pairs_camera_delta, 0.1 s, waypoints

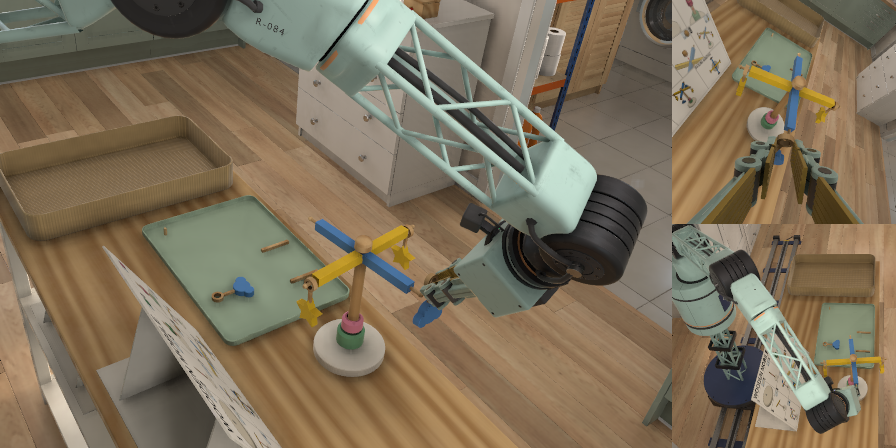R 156 91 997, -30 25 92, 69 -61 39, 22. Camera 946, 9 -81 -58

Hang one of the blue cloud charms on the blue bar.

position x=+15 y=+24 z=+36 rotation rx=+3.4 ry=-0.1 rz=+0.9 grip=-7
